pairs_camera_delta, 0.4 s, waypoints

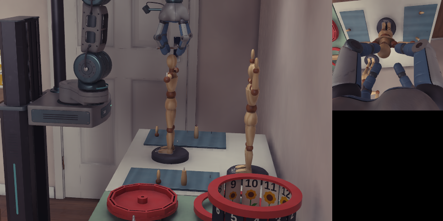R 25 -212 1739, -1 97 25, 82 -13 55, 50, tips 0 -34 157, 34 0 158, 0 35 157, -35 0 158. Base. Camera 631, 1 -97 -25

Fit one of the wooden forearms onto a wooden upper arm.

position x=+35 y=-17 z=+66 rotation rx=+0.0 ry=-0.1 rz=+0.1 grip=-10 thumb thumb_x=+0 thumb_y=+5 thumb_z=+0 index index_x=-5 index_y=+0 index_z=+0 middle middle_x=+0 middle_y=-5 middle_z=+0 ring ring_x=+6 ring_y=+0 ring_z=+0 | base forward=+0 left=+0 turn_left=+0.0
